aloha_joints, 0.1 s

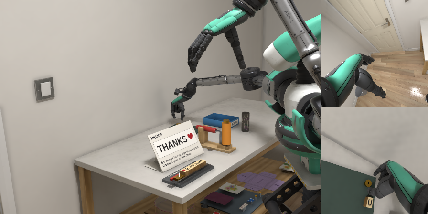R joints 98 79 -104 50 86 -44 22, 476 -755 59, 0 1 -100, 70 -72 0, 26, tips 15 18 125, 15 75 125, 7 44 74, -10 41 66, -21 39 60. L joints 145 67 -75 92 95 -114 26, 379 356 511, 1 0 -100, -100 0 -1, 96, tips 15 12 123, 21 -106 124, 4 -106 125, -13 -107 122, -28 -104 102. Torso joints 247. Base. Camera 479 1275 652, 4 -97 -25, -100 -3 -4
[2.530, 1.163, -1.312, 1.598, 1.663, -1.996, 0.462, 1.00, 0.015, 0.012, 0.123, 0.021, -0.106, 0.124, 0.004, -0.106, 0.125, -0.013, -0.107, 0.122, -0.028, -0.104, 0.102, 1.703, 1.381, -1.822, 0.867, 1.504, -0.776, 0.385, 0.28, 0.015, 0.018, 0.125, 0.015, 0.075, 0.125, 0.007, 0.044, 0.074, -0.010, 0.041, 0.066, -0.021, 0.039, 0.060, 0.247, 0.000, 0.000, 0.000]

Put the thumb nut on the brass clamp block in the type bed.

[2.529, 1.162, -1.312, 1.598, 1.662, -1.996, 0.462, 1.00, 0.015, 0.012, 0.123, 0.021, -0.106, 0.124, 0.004, -0.106, 0.125, -0.013, -0.107, 0.122, -0.028, -0.104, 0.102, 1.669, 1.370, -1.828, 0.853, 1.521, -0.746, 0.387, 0.27, 0.015, 0.018, 0.125, 0.015, 0.075, 0.125, 0.007, 0.044, 0.074, -0.010, 0.041, 0.066, -0.021, 0.039, 0.060, 0.247, 0.000, 0.000, 0.000]
